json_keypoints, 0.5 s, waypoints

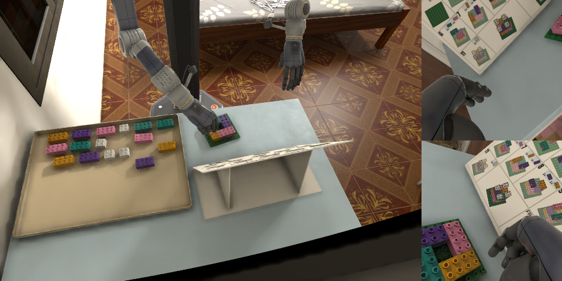R 513 109 82, -7 12 -99, 52 85 7, 22, tips 15 21 124, 15 73 125, 6 43 74, -10 40 66, -22 39 59. L 303 411 132, 0 0 -100, -100 0 0, 96, tips 15 12 123, 21 -106 124, 4 -106 125, -12 -107 122, -28 -104 102. Base. Camera 1063 81 836, -55 4 -84, 2 100 4
{"right": {"points": [521.7, 94.1, 200.8, 502.2, 91.0, 80.6, 524.4, 126.9, 83.5], "thumb": [14.6, 20.9, 124.4], "index": [15.0, 73.2, 125.4], "middle": [6.1, 43.4, 74.2], "ring": [-9.8, 39.9, 65.7], "little": [-21.6, 39.1, 59.4]}, "left": {"points": [303.9, 410.9, 252.1, 245.4, 411.0, 132.3, 361.4, 411.1, 131.8], "thumb": [15.0, 12.2, 123.0], "index": [21.1, -106.0, 124.1], "middle": [3.8, -106.3, 125.3], "ring": [-12.5, -106.9, 121.5], "little": [-28.1, -104.4, 102.2]}, "base": [0.0, 0.0, 0.000]}

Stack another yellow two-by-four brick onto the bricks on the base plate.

{"right": {"points": [540.3, 10.3, 197.7, 526.0, -9.6, 78.4, 563.5, 9.7, 78.1], "thumb": [14.4, 21.1, 124.5], "index": [15.2, 73.4, 125.4], "middle": [5.7, 43.9, 73.9], "ring": [-9.8, 39.9, 65.9], "little": [-21.4, 39.5, 59.3]}, "left": {"points": [303.7, 410.5, 252.1, 245.2, 410.8, 132.3, 361.2, 410.9, 131.9], "thumb": [15.0, 12.0, 123.1], "index": [21.1, -105.7, 124.2], "middle": [3.8, -106.2, 125.4], "ring": [-12.6, -106.9, 121.5]}}
